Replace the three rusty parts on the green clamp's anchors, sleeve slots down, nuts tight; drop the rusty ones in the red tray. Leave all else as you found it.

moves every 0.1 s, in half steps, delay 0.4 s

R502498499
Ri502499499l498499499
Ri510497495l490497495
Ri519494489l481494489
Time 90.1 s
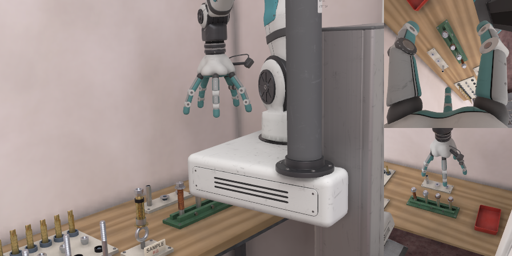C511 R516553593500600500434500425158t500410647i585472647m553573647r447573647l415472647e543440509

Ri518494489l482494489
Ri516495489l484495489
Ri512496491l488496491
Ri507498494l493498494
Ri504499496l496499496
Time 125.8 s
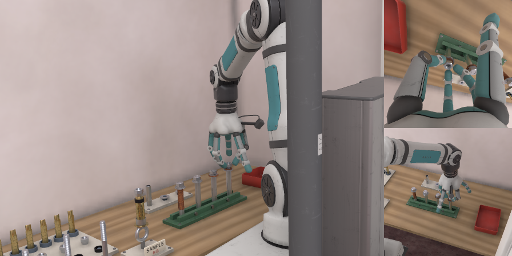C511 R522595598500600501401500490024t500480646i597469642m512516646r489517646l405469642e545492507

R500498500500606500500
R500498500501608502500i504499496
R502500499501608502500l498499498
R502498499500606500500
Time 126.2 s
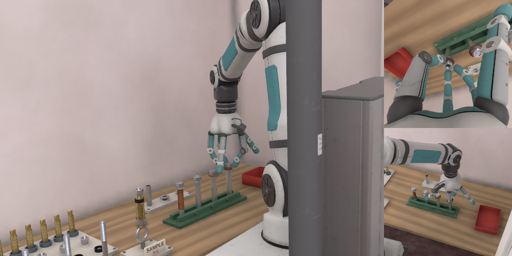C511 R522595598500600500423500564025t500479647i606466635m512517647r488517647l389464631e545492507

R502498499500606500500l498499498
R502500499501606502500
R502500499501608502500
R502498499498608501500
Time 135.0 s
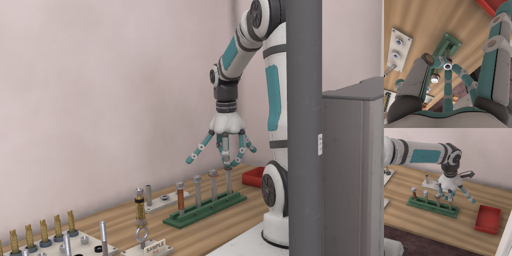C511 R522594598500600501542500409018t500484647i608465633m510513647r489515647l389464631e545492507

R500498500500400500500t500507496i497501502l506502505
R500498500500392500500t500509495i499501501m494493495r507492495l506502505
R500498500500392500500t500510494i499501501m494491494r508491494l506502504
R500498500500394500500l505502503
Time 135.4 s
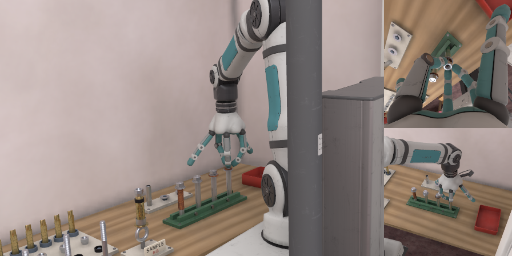C511 R522594598500600500556500417016t500485645i603466638m510512646r490514646l393465634e545492507

R502498499500394500500
R502498499500392500500m494492495l504501503
R502498499500392500500l506502503
R502498499500392500500r508491494l504501502
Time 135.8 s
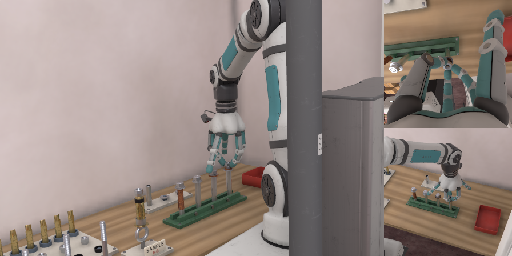C511 R522594598500600500598500483015t500485645i600468640m509512646r490514646l400467640e545492507

R502496499500394500500l501500500
R502498499500394500500l502501501
R502498499500392500500
R502498499502392499500
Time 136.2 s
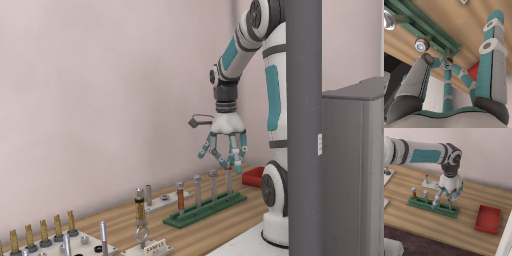C511 R522594598500600500581500559015t500485645i600468640m509512646r490514646l406469643e545492507

R502498499502392499500
R502496499500394500500
R503498500499394498500l502500501
R503498500499392498500
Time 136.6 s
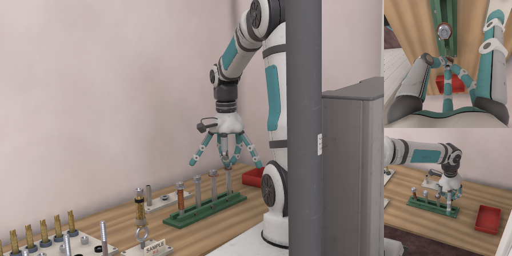C511 R522594598500600500514500599015t500485645i600468640m509512646r490513646l408470644e545492507

R503496500500392500500
R503498500500392500500
R501498502502394499500
R501498502502394499500
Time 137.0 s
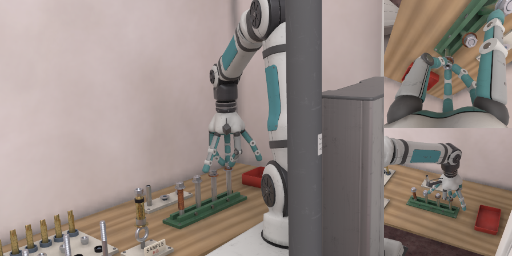C511 R522594598500600500439500579015t500485645i600468640m510512646r490513646l409470645e545492507

R501498502500392500500
R500498500500392500500
R500498500500392500500
R500498500502394499500
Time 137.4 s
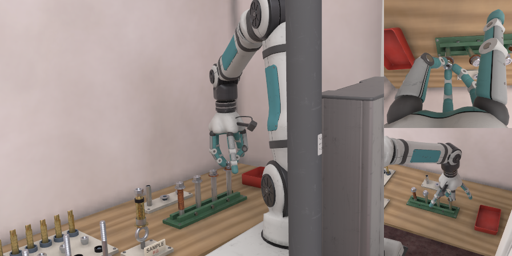C511 R522594598500600500402500521015t500485645i600468640m510512646r491514646l410470645e545492507

R501498502500394500500
R501498502500392500500
R500498500500392500500
R500496500500410500500
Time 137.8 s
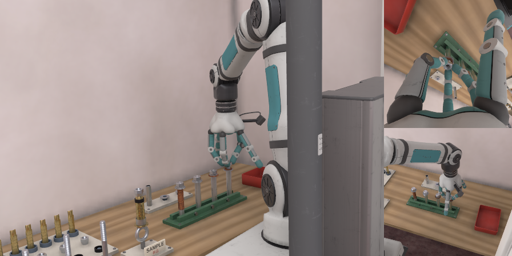C511 R522594598500600500423500436015t500485645i600468640m510512646r491514646l410470645e545492507

R500490500500450500500t500510495m492493494
R500484500
R502484499
R502488499t500509495i499500500m494494496r507492495
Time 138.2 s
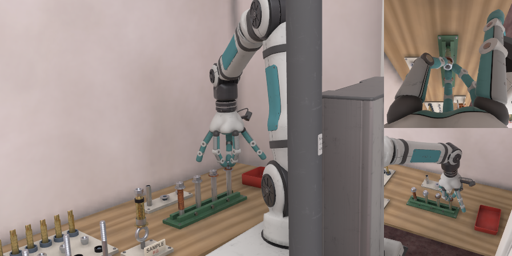C511 R522594598500600500492500400015t500485645i600468640m510512646r491514646l410470645e545492507

R502492499t500507496m495496497r506494496
hold
R502498499i497501502m495496497
Ri495502503
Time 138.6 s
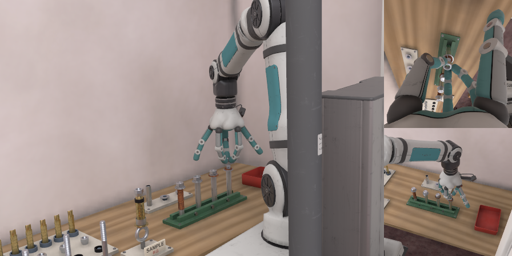C511 R522591598500600500505500400015t500485645i600468640m509512645r490513646l410470645e545491506

hold
hold
hold
Ri498500501
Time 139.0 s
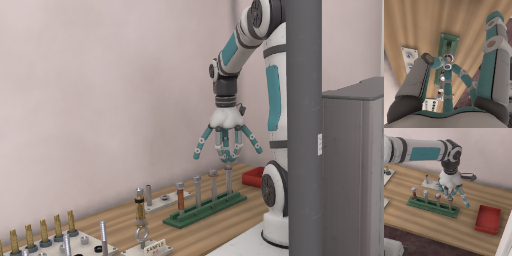C511 R522590598500600500505500400015t500485645i598468641m509512646r490514646l410470645e545491506

R502502499
hold
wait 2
R505498489500520500500
R509498478500544500500
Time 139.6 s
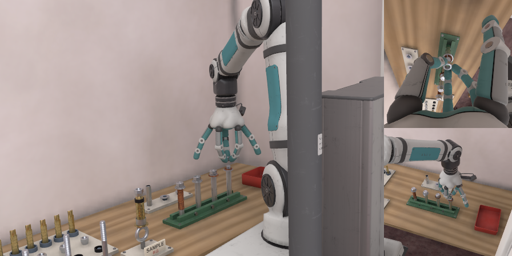C511 R522591598500600500505500400015t500485645i593470644m509512646r490514646l410470645e545491506

R513498473501572502500i499501500m495495497
R513498471501592502500t500509495m495494496r507492494
R513498471500602500500t500510495i499501500m494493496r508491494
R513500471500606500500t500511494i498500501m493493495
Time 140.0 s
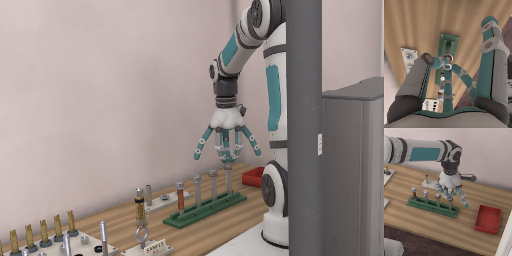C511 R522591597500600500499500400015t500485645i592470644m509512646r490514646l410470645e545491505

R512500469498606501500i498500501
R512498469498604501500
R512498472500604500500
R512500472500606500500
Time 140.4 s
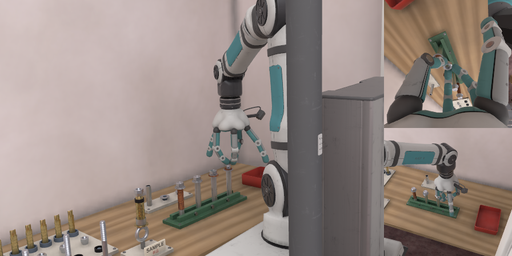C511 R525591591500600501440501420015t500485645i591471644m509512646r490514646l410470645e547490499

R513500471498606501500
R513500471498602501500
R512510472500590500500
R509528476500570500500
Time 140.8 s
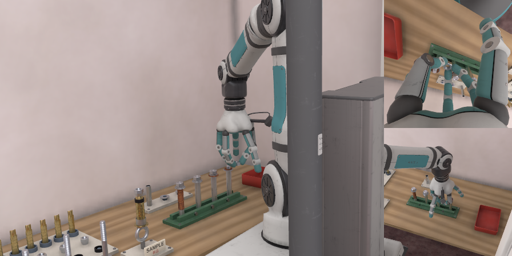C511 R527591585500600501401500486015t500485645i590471645m509512646r490514646l410470645e548490492

R508556484498540501500
R505578494
R502590499t500508496m495494496
R501588502500500500500t500509495m494493495
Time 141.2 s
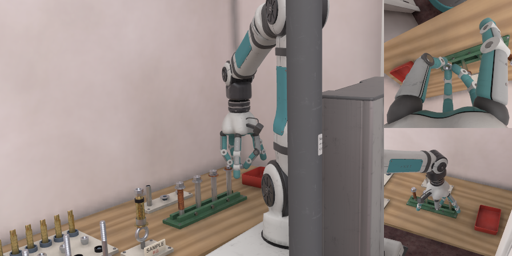C511 R530592578500600501418499557015t500485645i589471645m509512646r490514646l410470645e550490486

R501572502t500510495
R500552500
R500532500
R502518499t500508495m495495496r506493495
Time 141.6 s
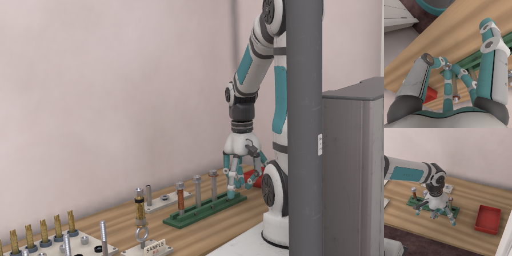C511 R531607576500600500429500571015t500485645i589471645m509512646r490514646l410470645e548490492

R502510499t500503499m498498499r502497499
Rt500499500m500501500r500501500
R500500500
R500500500500498500500m500501500r500501500
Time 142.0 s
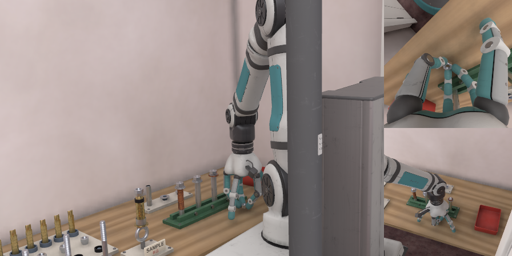C511 R531620576500600500429500571015t500485646i589471645m509512646r490514646l410470645e547491501

Rt500499500m501501500r499501500
Rt500497500m502503500r498503500
Rt500495499m503504499r497505500
Rr497505500
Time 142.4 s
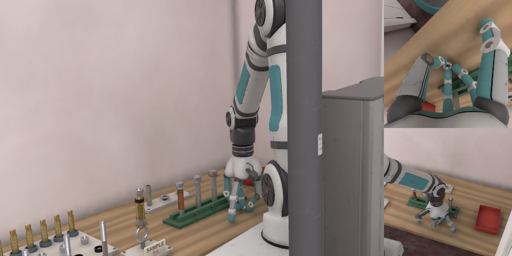C511 R531621576500600500429500571017t500483646i589471645m510513646r490514647l410470645e546491502

Rt500499500m501502500r498503500
R502498499t500499500i506498497m501502500l495498497
R502486499t500499501i513496492m501502501l487496492
R502470499t500498501i516495490l484495489
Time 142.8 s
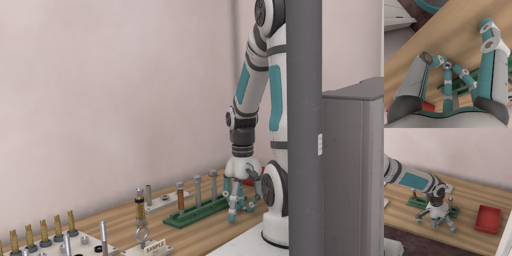C511 R531621576500600500429500570023t500480646i589471645m512515646r488516646l410470645e546491502

R500442500t500498501i513496491l485495489
R500418500i511497492l489497491
R502404499i508497493m500501500
R500406500i506498495l495499496
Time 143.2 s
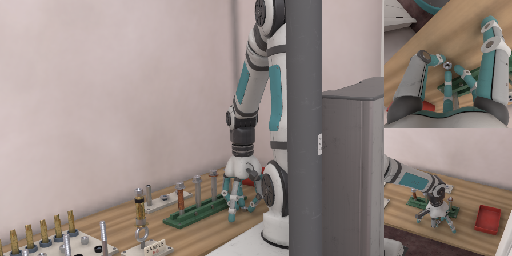C511 R531620576500600500429500570029t500478646i594469643m513518646r486519646l406469643e547491501

R491424504500504500500
R483448510500516500500
R481472511500550500500
R481486511500582500500
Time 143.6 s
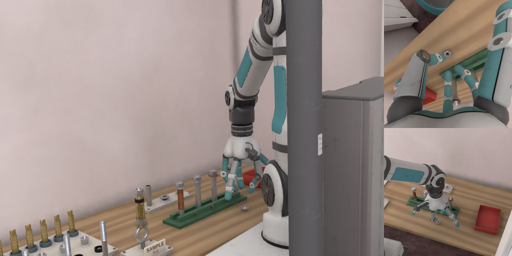C511 R531604576500600500429499570031t500476647i609465632m514519646r486519646l390464631e549490490

R482492509498598501500
R483496507498602501500
R484498509500602500500
R484498509501602502500
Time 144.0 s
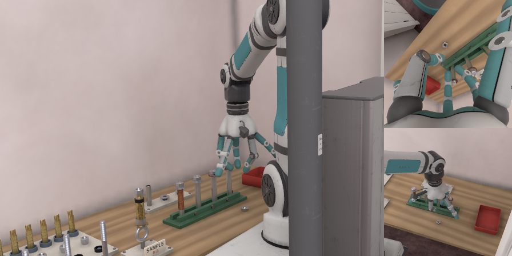C511 R528592578500600501442499582031t500476647i613463629m514519646r486519646l387464629e550490486

R484498509501602502500
R483500507500602500500
R483500507498602501500
R484498509501602502500
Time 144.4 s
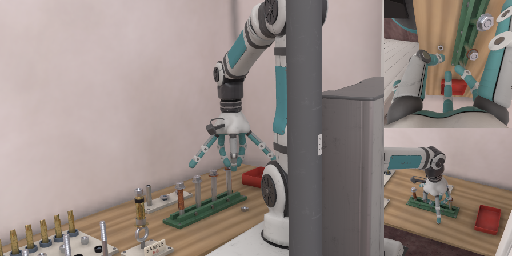C511 R524591580501600500513500599031t500476647i613463629m514519646r486519646l387464629e549490489

R486498508501602502500
R486500508501602502500
R484500509500602500500
R483498507500602500500
